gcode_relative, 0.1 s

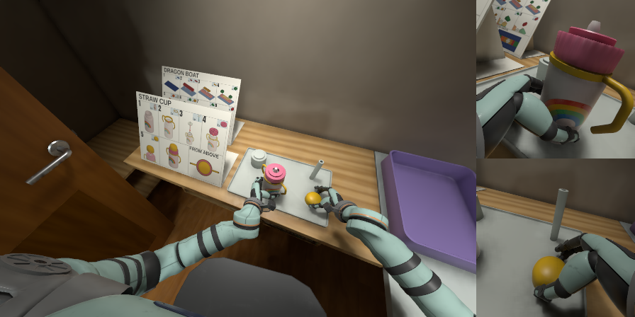R 453 -177 27, 17 53 -83, 95 -31 0, 60, tips 13 6 105, 18 87 105, 4 70 106. L 459 -16 35, 56 -67 -49, -77 -64 0, 64, tips 13 -2 105, 18 -79 106, 4 -79 105. Base. Head 14 44. Camera 137 18 599, 60 17 -78, 23 -97 -3

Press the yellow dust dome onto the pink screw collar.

T1 G91 G1 X0.0 Y0.0 Z0.0 A0.0 B0.0 C0.0 S26.8
T1 M100 (thumb) 1.1 14.3 -4.0
T1 M100 (index) -0.5 -10.1 1.0
T1 M100 (middle) 0.0 -4.8 -1.0
T2 G91 G1 X0.0 Y0.0 Z0.0 A0.0 B0.0 C0.0 S49.2
